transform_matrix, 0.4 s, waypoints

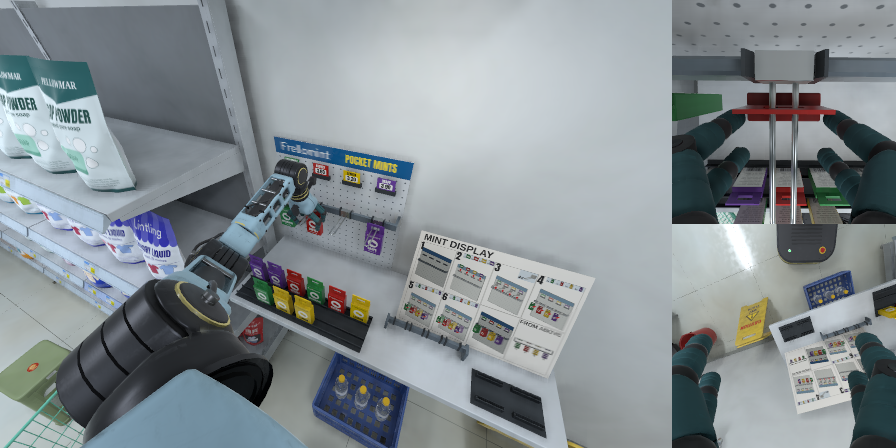R 375 -169 592, 0 0 -100, 0 100 0, 112, tips 19 -66 131, 19 66 131, -19 66 131, -19 -66 131. L 510 585 231, 29 11 -95, 34 -94 0, 62, tips 19 39 131, 19 -39 131, -19 -38 131, -19 38 131. Base. Head 45 40. Camera 114 62 762, 54 54 -64, 71 -71 0
right matrix: -1.000 0.002 0.000 0.375 0.002 1.000 0.001 -0.169 0.000 0.001 -1.000 0.592; gripper: 0.112; thumb: 0.019 -0.066 0.131; index: 0.019 0.066 0.131; middle: -0.019 0.066 0.131; ring: -0.019 -0.066 0.131
left matrix: 0.893 0.343 0.290 0.510 0.326 -0.939 0.106 0.585 0.309 0.000 -0.951 0.231; gripper: 0.062; thumb: 0.019 0.039 0.131; index: 0.019 -0.039 0.131; middle: -0.019 -0.038 0.131; ring: -0.019 0.038 0.131
base: 0.000 0.000 0.000
head: 0.786 0.697

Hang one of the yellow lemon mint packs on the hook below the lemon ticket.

right matrix: -1.000 0.002 0.000 0.374 0.002 1.000 0.002 -0.169 0.000 0.002 -1.000 0.593
left matrix: 0.893 0.343 0.290 0.379 0.326 -0.939 0.107 0.516 0.309 -0.001 -0.951 0.213; gripper: 0.063; middle: -0.019 -0.039 0.131
head: 0.784 0.697
